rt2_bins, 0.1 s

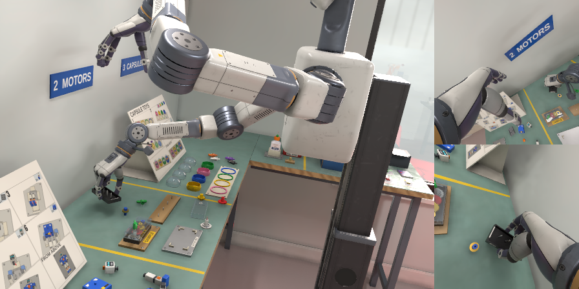R 656 -11 64, 0 -1 -100, 58 81 0, 28, tips 15 15 124, 15 73 125, 6 44 63, -10 41 57, -22 41 52. L 568 125 514, 0 0 -100, -100 0 0, 96, tips 15 12 123, 21 -106 124, 4 -106 125, -13 -107 122, -28 -104 102. Camera 133 1205 688, 14 -94 -30, -97 -19 13

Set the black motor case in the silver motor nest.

0 113 134 135 128 128 115 220 128 128 128 128 128 128 128 128 128 128 128 128 128 128 128 128 128 128 128 128 128 0 128 128 128 128 128 128 128 128 128 128 128 128 128 128 128
